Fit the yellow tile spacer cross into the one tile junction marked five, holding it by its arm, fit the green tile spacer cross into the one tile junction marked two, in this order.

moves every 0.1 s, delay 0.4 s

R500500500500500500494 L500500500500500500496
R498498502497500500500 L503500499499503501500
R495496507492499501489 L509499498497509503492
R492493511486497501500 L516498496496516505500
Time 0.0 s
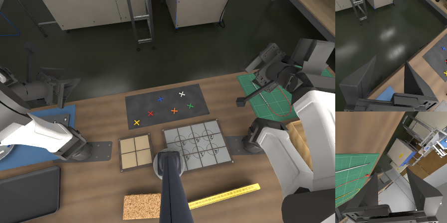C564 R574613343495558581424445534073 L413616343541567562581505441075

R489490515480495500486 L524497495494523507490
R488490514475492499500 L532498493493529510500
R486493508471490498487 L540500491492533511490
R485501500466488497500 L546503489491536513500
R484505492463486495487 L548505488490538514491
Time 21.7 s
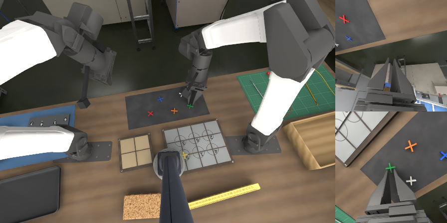C564 R524639325491596474406501533015 L451614334515590541406500534013

R498506495497501500485
hold
hold
hold
hold
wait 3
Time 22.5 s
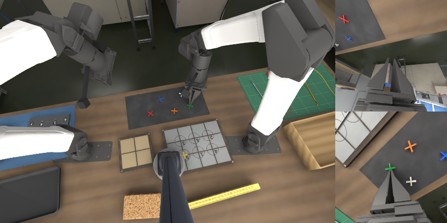C564 R524639325491596474406500534002 L451614334515590541406500534013

R497491498499501501500
R495476499501500502500
R495466497503496500500
R494459493506491497500
R494458485510484495500
R499466473512477492500
R514478456512475488500
R529488445511475486500
R537497443513476487500
R542503444514478489500
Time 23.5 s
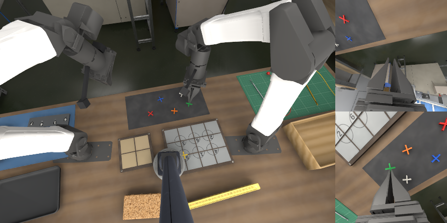C564 R521629322495598479403500523002 L451614334515590541406500534013

R540506454514481491500
R534508463514484494500
R527510474512489496500
R520513483509493497500
R513515492507497497500
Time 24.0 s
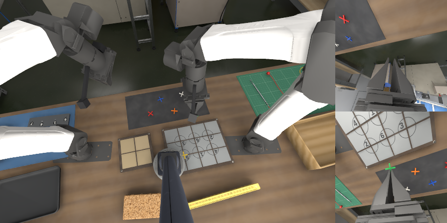C564 R528627303509599490400509496002 L451614334515590541406500534013

R507515498504499497500
R502512501
hold
hold
hold
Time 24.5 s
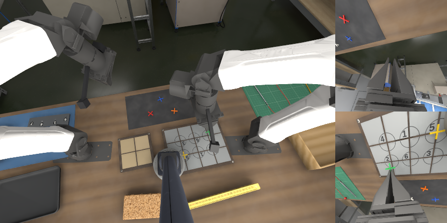C564 R537630293516599501403516482002 L451614334515590541406500534013

hold
hold
hold
R503509499498500499500
R503512499496500500500
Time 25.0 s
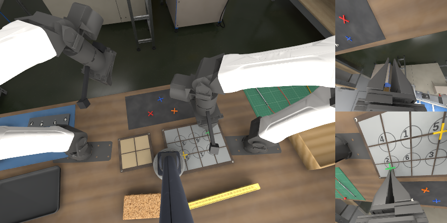C564 R536631294515599502403515482002 L451614334515590541406500534013

R503515499495500501500
R502516499
R501514499
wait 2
R500506499
hold
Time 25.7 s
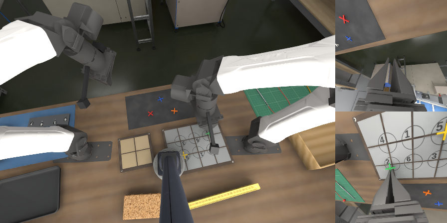C564 R537634294515599500403515483002 L451614334515590541406500534013

hold
R502505498
hold
hold
R500505499499499500500
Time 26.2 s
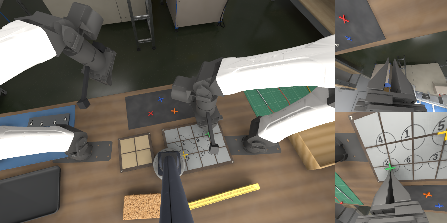C564 R536635294513599500402513482002 L451614334515590541406500534013

R499505499500499501500
R498505499
hold
R499505500500499501500
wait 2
R494506500500500504500
R488506501500500506500
R482506501500500509500
R476506502500501511500
R471506502500501514500
R468506503500502515500
R468505502500502515500
R471505500499502514500
R481505496497501510500
R492504491495500505500
R497503487493500503500
R501502483491501502500
R502502480489501501500
R502501479488501501500
R501501481
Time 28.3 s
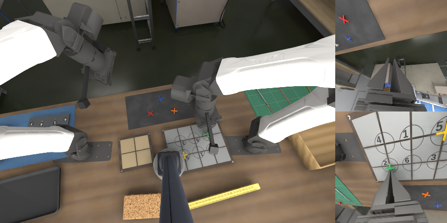C564 R535635294511599500402511481002 L451614334515590541406500534013

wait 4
R497503492493502505500
R495504500494502508500
R495505504493502510500
R496506505492501511500
R498508505493500509500
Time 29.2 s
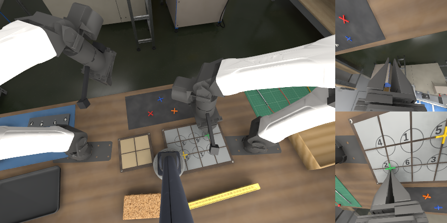C564 R536636292512599497402511481002 L451614334515590541406500534013

R500510505493498507500
R500510504
R500509503
R501505500498498501500
R502502497497498500500
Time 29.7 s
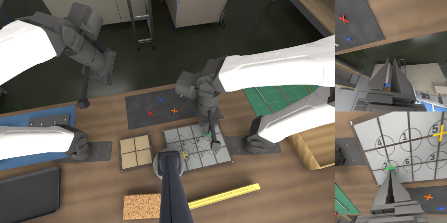C564 R536636293505599487401503485002 L451614334515590541406500534013

R502501496
hold
hold
hold
R501501498499499500511
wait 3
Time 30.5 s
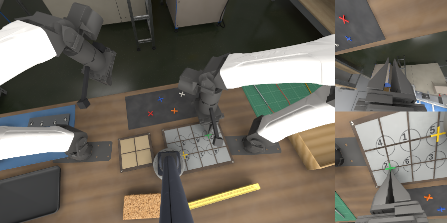C564 R536636293503599484401500483002 L451614334515590541406500534013

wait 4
R499492502
R498483505500499502503
R498474508498499501500
R496466513496500501507
R496458521494500502500
R499453526491500502505
R502454526489499501500
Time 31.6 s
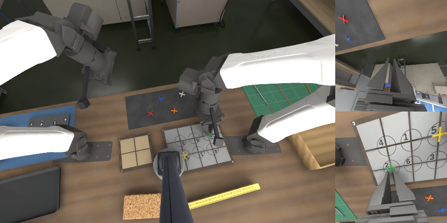C564 R537635293504599484402501483016 L451614334515590541406500534013

R505457523488498501500
R506465516488496500500
R507472510489496500500
R506480504
R505487499493497500503
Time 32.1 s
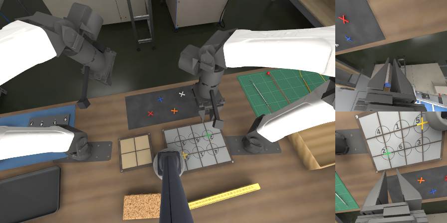C564 R534621305499598480401497487028 L451614334515590541406500534013

hold
hold
hold
hold
hold
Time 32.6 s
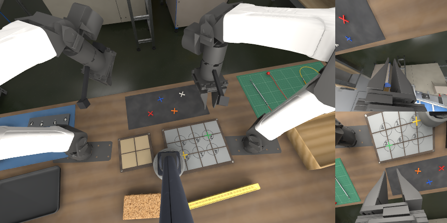C564 R536614308500596474401496484031 L451614334515590541406500534013

hold
R498497501
hold
hold
hold
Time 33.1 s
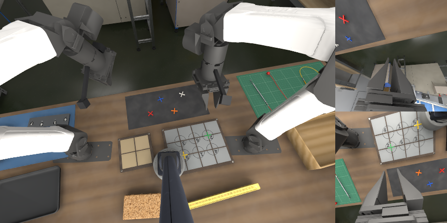C564 R537614307501596473401496484031 L451614334515590541406500534013

hold
hold
hold
hold
hold
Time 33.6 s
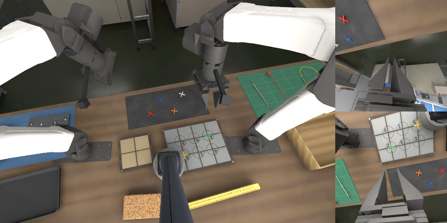C564 R537614307501596473401496484031 L451614334515590541406500534013

done
